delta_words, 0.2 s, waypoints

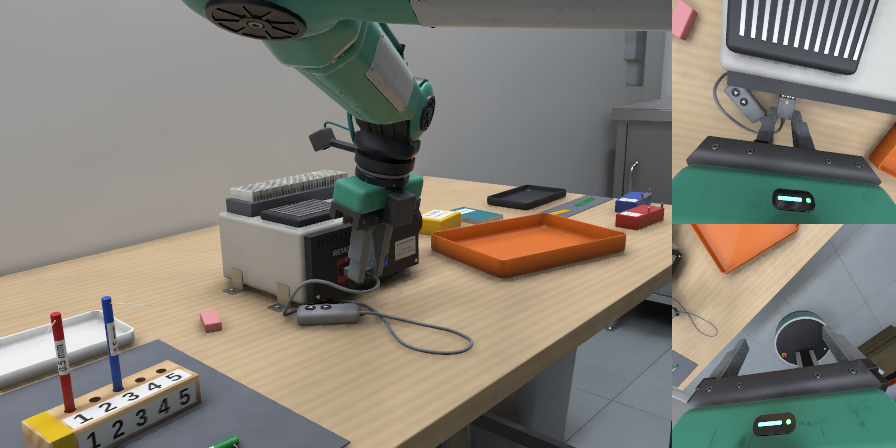R 401 28 770, 0 100 0, 98 0 20, 110. L 28 250 769, -17 97 18, 71 0 70, 23. Camera 1103, -1 24 97, 100 4 0

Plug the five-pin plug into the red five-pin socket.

R right 0 L left 4 away 6 tipaway 0 close 21
